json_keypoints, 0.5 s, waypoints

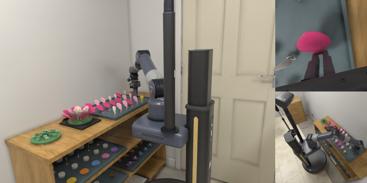R 508 -440 47, -7 0 -100, -1 -100 0, 11. Base. Camera -401 974 468, 52 -82 -22, -85 -52 -4
{"arm": {"points": [516.4, -439.8, 166.9, 508.0, -424.6, 47.1, 507.7, -455.6, 47.2]}, "base": [0.0, 0.0, 0.000]}

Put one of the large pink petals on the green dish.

{"arm": {"points": [517.4, -419.0, 249.1, 509.5, -405.0, 129.3, 508.2, -433.1, 129.4]}, "base": [0.0, -0.1, 0.000]}
